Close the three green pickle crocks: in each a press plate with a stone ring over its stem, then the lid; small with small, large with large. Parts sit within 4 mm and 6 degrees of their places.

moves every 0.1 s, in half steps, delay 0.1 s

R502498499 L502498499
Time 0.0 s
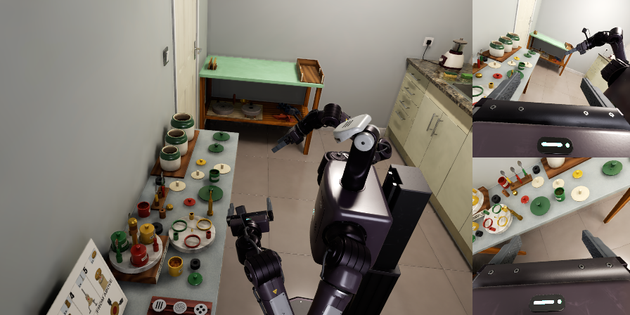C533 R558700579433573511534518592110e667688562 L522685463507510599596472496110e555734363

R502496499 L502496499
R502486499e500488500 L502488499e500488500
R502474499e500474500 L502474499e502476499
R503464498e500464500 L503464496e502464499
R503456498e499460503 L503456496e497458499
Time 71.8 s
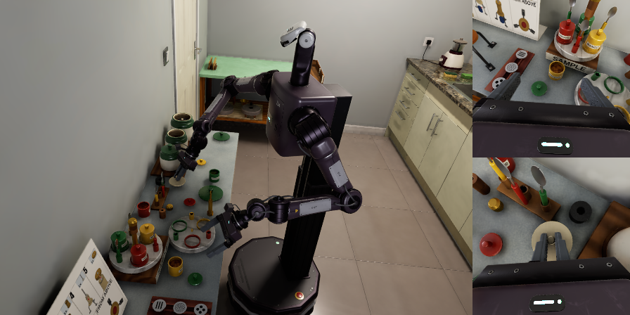C533 R443754589451582471449500586013e507666673 L485733462421557480475500597110e616703495

R498406533500520500500
R497410548500522500500
R498418558500522500500
R496428571500520500500
R496438580500520500500
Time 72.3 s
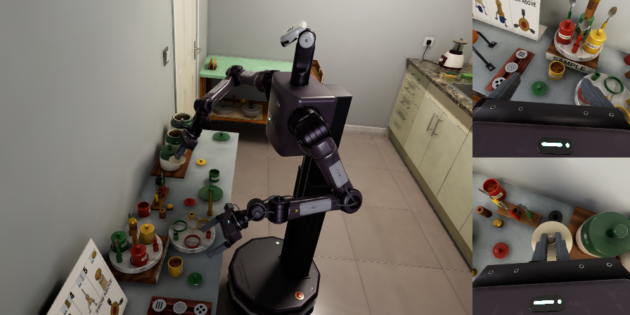C533 R442733601446582480465500594013e512656680 L485733462421557480475500597110e616703495

R497450589500520500500
R497462593500522500500
R495472599500522500500
R495482601500520500500
R496496600500520500500
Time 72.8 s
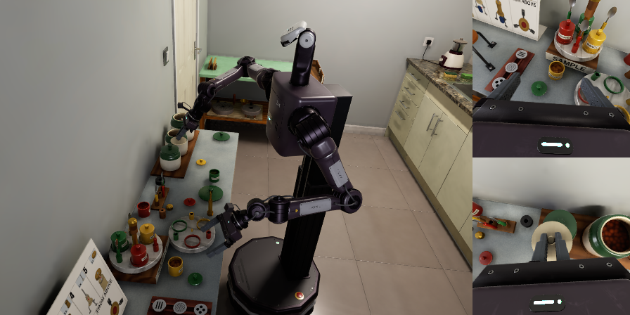C533 R440722627444582491485501599013e526647689 L485733462421557480475500597110e616703495

R496504600501520502500
R497512598503520501500
R499518588502518499500
R499518567500514500500
R500514546501510502500
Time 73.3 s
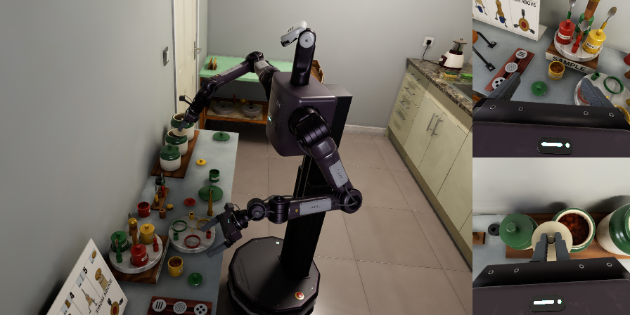C533 R439725655443582502504500600013e538640693 L485733462421557480475500597110e616703495

R503508521501506502500
hold
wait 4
R501496497
hold
hold
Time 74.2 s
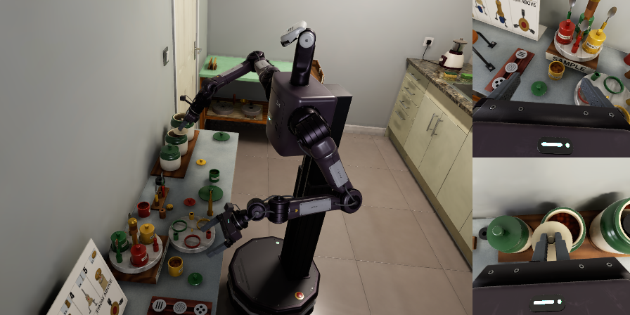C533 R439727658443582504506500600013e538640693 L485733462421557480475500597110e616703495

hold
R494498506
R484502516
R475508525499500498500
R473516529
R479520523
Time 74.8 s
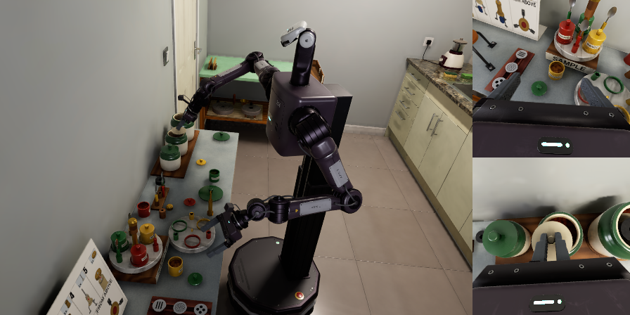C533 R435728661443582503506500600013e536641692 L485733462421557480475500597110e616703495

R491522512
R498526505501502502500
R503534501
R503546498
R502552499
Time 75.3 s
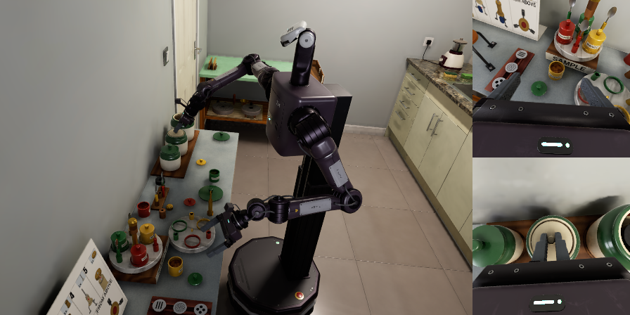C533 R432737665443582504507500600013e532645691 L485733462421557480475500597110e616703495

R501542497
R503526498
R503508498
hold
hold
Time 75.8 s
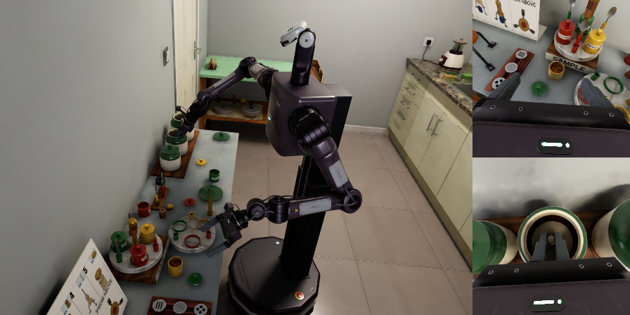C533 R432745665443582504507500600013e530647690 L485733462421557480475500597110e616703495

hold
R502498499
hold
hold
hold
R502498499500500500512
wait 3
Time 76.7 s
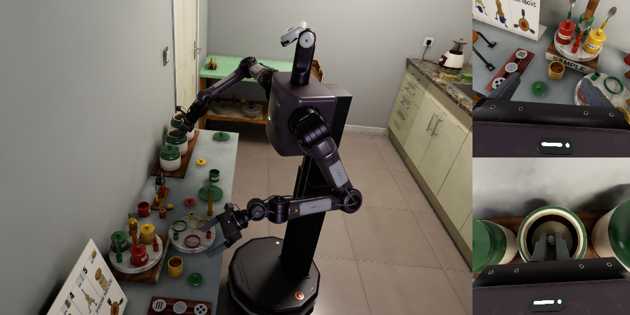C533 R432745665443582504507500600025e530647690 L485733462421557480475500597110e616703495

hold
R502488499
R502476499
R503454498
R503434496502498499500
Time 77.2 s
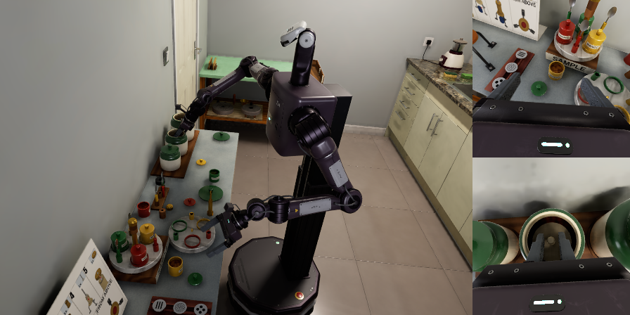C533 R432740665443582504507500600025e532645691 L485733462421557480475500597110e616703495

R499432482503488494500
R496442461506476490500
R492454445507468487500
R493466433507466487500
R491474427507466487500
